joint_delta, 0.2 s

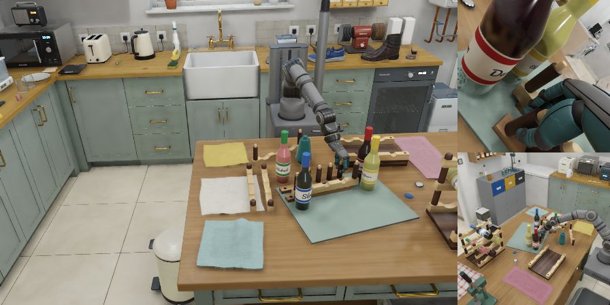R joints 15 45 33 79 -22 27 -5, 631 113 66, 0 0 -100, 91 41 0, 17, tips 13 24 105, 20 53 106, 6 54 105. Torso joints 579. Base. Camera 1899 -311 908, -86 -2 -51, 0 100 -4

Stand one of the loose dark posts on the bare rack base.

R500500500500500500500484t501509497i499496498m500496498 B500500500
